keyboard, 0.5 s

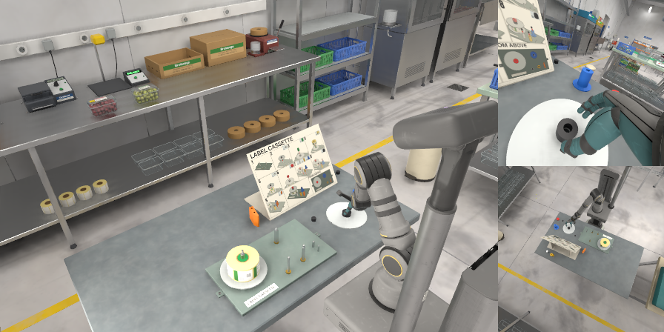R 382 1020 1189, -31 91 29, 69 0 72, 52, tips 13 7 105, 18 72 106, 3 72 105. Base. Camera 1062, -2 55 83, 100 4 0

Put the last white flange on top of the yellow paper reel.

> a3 f12 w4
